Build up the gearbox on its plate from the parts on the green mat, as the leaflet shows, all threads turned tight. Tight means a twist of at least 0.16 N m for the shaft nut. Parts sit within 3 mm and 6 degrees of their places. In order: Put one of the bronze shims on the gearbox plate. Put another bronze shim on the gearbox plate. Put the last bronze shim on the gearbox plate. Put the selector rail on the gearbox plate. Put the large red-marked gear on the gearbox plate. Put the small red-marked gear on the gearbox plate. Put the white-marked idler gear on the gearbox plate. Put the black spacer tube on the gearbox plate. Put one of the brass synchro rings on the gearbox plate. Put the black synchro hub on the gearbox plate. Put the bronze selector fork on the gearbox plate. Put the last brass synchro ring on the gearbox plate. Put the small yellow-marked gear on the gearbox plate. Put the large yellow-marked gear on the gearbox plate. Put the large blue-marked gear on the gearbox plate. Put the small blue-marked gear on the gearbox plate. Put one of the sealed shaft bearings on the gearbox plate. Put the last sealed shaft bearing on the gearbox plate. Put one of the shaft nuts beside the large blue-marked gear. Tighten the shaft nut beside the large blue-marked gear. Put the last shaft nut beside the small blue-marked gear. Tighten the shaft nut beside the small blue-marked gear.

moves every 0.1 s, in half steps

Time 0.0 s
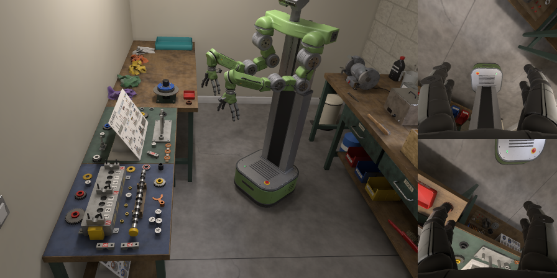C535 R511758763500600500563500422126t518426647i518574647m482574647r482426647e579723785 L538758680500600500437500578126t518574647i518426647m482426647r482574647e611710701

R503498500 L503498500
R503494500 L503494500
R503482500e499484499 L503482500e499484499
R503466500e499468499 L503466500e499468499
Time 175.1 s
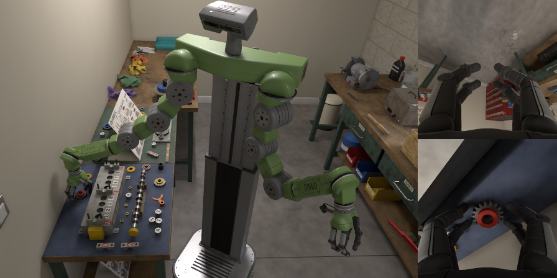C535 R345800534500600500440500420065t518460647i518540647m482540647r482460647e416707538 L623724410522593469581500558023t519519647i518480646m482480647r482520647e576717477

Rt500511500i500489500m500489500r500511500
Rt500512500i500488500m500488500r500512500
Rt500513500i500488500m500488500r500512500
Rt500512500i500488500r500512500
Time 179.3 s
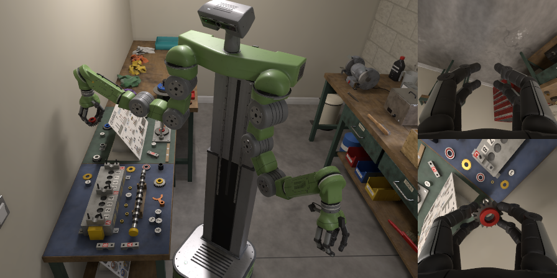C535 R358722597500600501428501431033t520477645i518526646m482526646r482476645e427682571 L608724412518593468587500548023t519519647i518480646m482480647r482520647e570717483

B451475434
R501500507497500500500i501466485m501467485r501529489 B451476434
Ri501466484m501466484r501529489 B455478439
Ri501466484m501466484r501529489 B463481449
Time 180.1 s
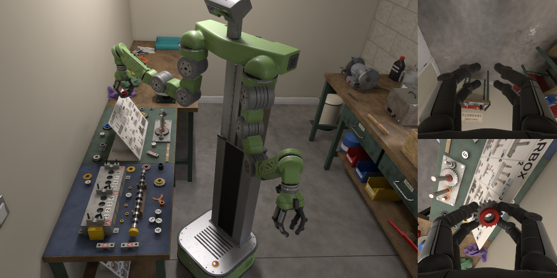C535 R381722668500600499413499451033t520477645i518526646m482526646r482476645e442682627 L577724427509593464597500525023t519519647i518480646m482480647r482520647e557717504

Ri501466484m502466484r502529489 B482478466
Ri502466484m502466484r502529489 B472469450
Ri502466484m502466484r502529489 B465462439
Ri502466483m502466484r502529489 B461458434
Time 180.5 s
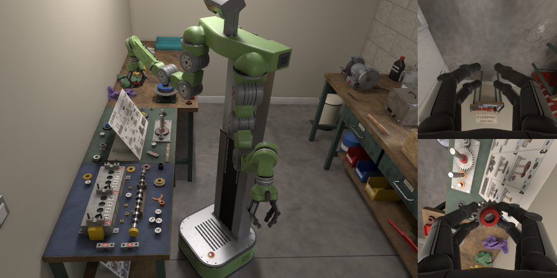C535 R396722709500600500406500465033t520477645i518526646m482526646r482476645e449682656 L552724440503593463600500510023t519519647i518480646m482480647r482520647e546717519

R506500513i502466483m502466484r502529489 B462458434
Ri502466483m502466484r502529489 B466463440
Ri502466483m502467484r502529489 B473471451
Rt498519493i502466483m502467484r502529489 B481480466
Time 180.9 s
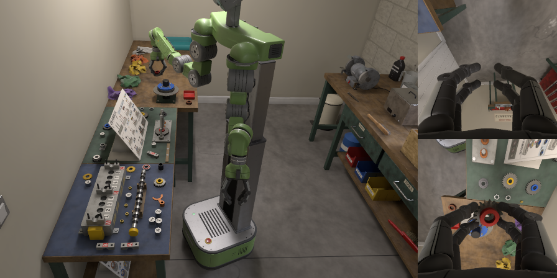C535 R421723752499600499402499481033t520477645i518526646m482526646r482476645e465682690 L530722461497592462600500493023t519519647i518480646m482480647r482520647e536717538

Ri502466483m502467484r502529489 B491490483
Ri502466483m502467484r502529489
Ri502466483m502467484r502529489
Ri502466483m502467484r502529489
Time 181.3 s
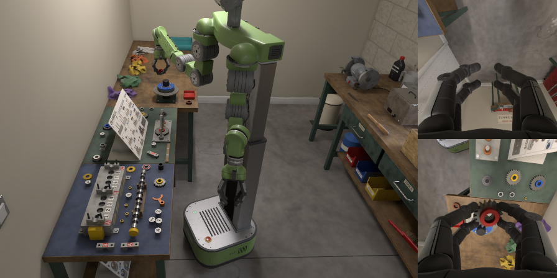C535 R423722753500600500401500483033t520477645i518526646m482526646r482476645e468682695 L527724460497593463600500491023t519519647i518480646m482480647r482520647e535717541

Ri502466483m502467484r502529489
Ri502466483m502467484r502528489
Ri502466483m502467484r503528489
Ri502466482m503467484r503528489
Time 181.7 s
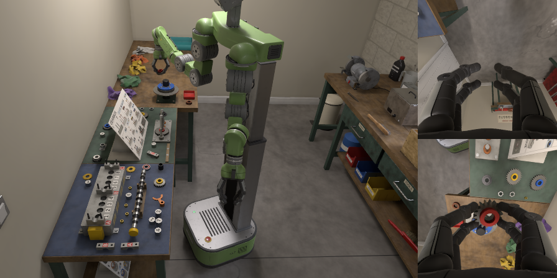C535 R423722755500600499401500483033t520477645i518526646m482526646r482476645e468682696 L527723462497593462600500491023t519519647i518480646m482480647r482520647e534717541

Rt498518493i502466482m503467484r503528489
Ri502466482m503467484r503528489
R502496496i503466482m503467484r503528489
R508508500503496500500i503466482m503467484r503528489
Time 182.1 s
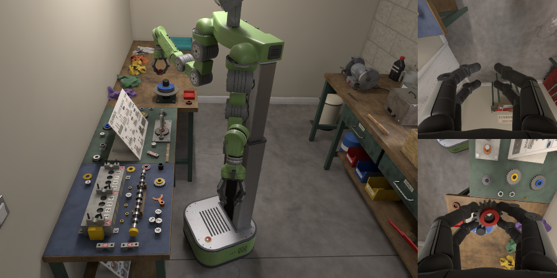C535 R423722754500600500402500483033t520477645i518526646m482526646r482476645e468682696 L527724461497593463600500491023t519519647i518480646m482480647r482520647e534717541

R520530507506490500500i503466483m503467484r503528490e515518487
R529560511507488502500i503465482m503467484r503528490e522536483
R533584513507490502500i503465482m503467484r503528490
R532600511504498502500i503465482m503467484r503529489
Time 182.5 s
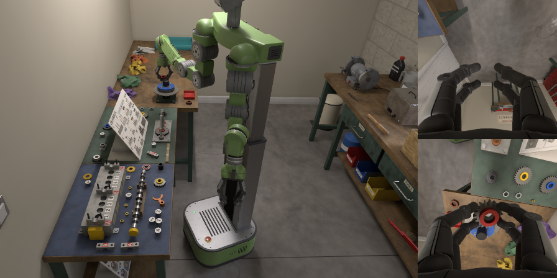C535 R429737757499600504403500476033t520476645i518526646m482525646r482475645e472690693 L527723461497593463600500491023t519519647i518480646m482480647r482520647e534717541

R526604508501506501500i503465482m503467484r503529489
R524608505500512500500i503465482m503467484r503529489
R518608505499514499500i503465482m503467484r503529489
R514610504497516500500i503465482m503467484r503529490
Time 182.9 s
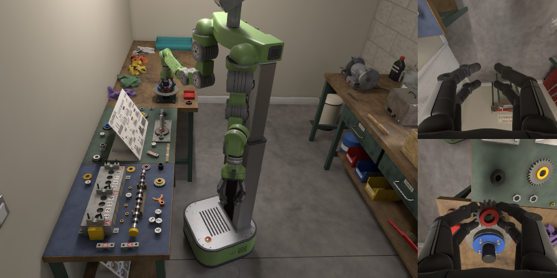C535 R433761758500600503401501484033t520476645i518526646m482525646r482475645e475702692 L527724461497593463600500491023t519519647i518480646m482480647r482520647e534717541

R511610503496516501500i503465482m503467484r504529490
R508608500497514500500i503465482m503467484r504529490
R506604500497512500500i503465482m503467484r504529489
R504590499i503465482m504467484r504529489
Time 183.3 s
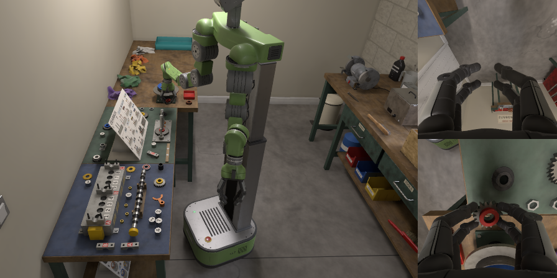C535 R434785758501600500400501494033t520476645i518526646m482525646r482475646e474709694 L527723461497593463600500491023t519519647i518480646m482480647r482520647e534717541

R503568500501504501500i503465482m504467484r504529489
R501540499t497518494i503465482m504467484r504529489
Ri503465482m504467484r504529489
Ri504465481m504467484r504529489
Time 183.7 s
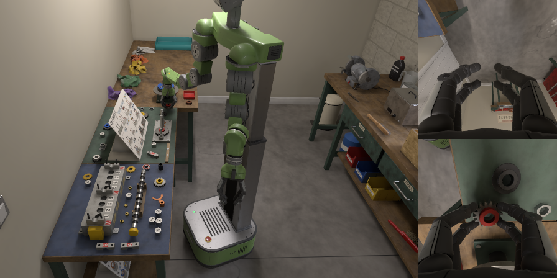C535 R434792759500600500400500495034t519476646i518526646m482525646r482475646e474711695 L527723461497593463600500491023t519519647i518480646m482480647r482520647e534717541

Rt498519493i504465481m504467484r504529489
Ri504465481m504467484r504529489
Ri504465481m504467484r504529489
Ri504465481m504467484r504529489
R500498500i504465481m504467484r504529489
Ri504465481m504467484r504529489
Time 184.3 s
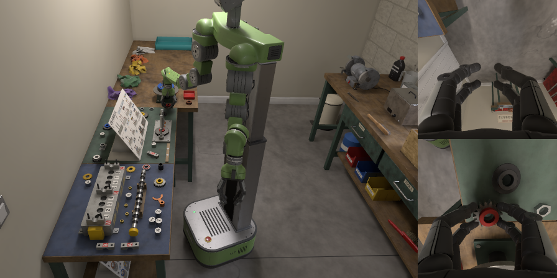C535 R434792759500600500400500495034t519476646i518525645m482525646r482475646e474711695 L527723461497593463600500491023t519519647i518480646m482480647r482520647e534717541

Ri504465481m504467484r504529489
R501496499i504465481m504467484r504529489
Ri504465481m504467484r504529489
R501500499i504465481m504467484r504529489
R501510499i504465481m504467484r504529489
R501518499i504465481m504467484r504529489
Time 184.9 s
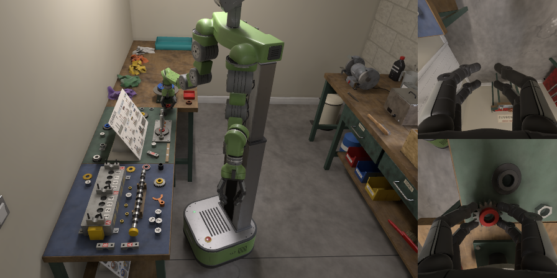C535 R434794758500600500400500495034t519476646i518525645m482525646r482475646e474712695 L527723461497593463600500491023t519519647i518480646m482480647r482520647e534717541

R501518499i504465481m504467484r505529489
R501512501i504465481m504467484r505529489
R501508501i504465481m504467484r505529489
R503508500i504465481m504467484r505529489
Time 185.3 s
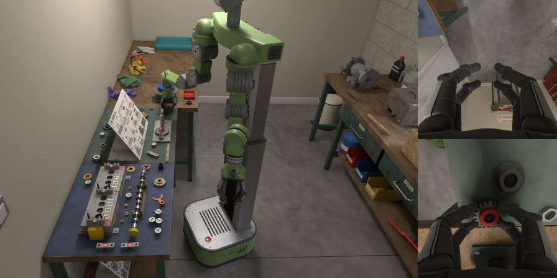C535 R434797759500600500400500495034t519475646i518525645m482525646r482475646e473712696 L527723461497593463600500491023t519519647i518480646m482480647r482520647e534717541

Ri504465481m504467484r505529489
Ri504465481m504468484r505529489
Ri504465481m505468484r505529489
Ri504465481m505468484r505529489
R501502499t499513496i503476490m503478491r503520494
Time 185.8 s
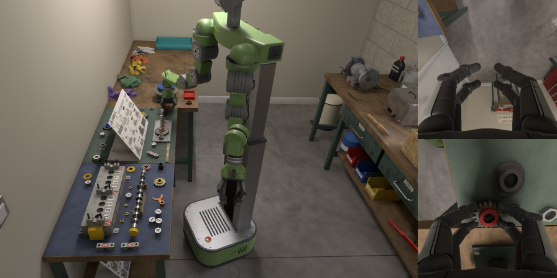C535 R434797759500600501400500495034t519475646i518525645m482525646r482475646e473712696 L527724461497593463600500491023t519519647i518480646m482480647r482520647e534717541

Rt500503499i501494498m501495498r501505499
Rt500499500i500501500m500501500r500499500
Rt500499500i500502500m500502500r500499500
Rt499498500i500502501m500503501r500499500
